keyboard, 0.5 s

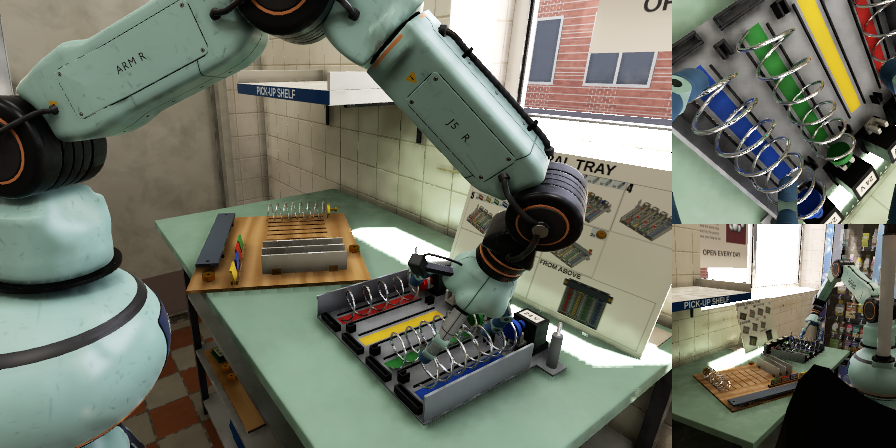R 160 357 533, -25 87 43, 55 -24 80, 127, tips 0 -66 147, 69 40 146, -58 38 146. Base. Camera 451, 0 35 94, 100 0 0

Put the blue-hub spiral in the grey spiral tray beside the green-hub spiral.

> d2 f6 s1 i2 j2 x14
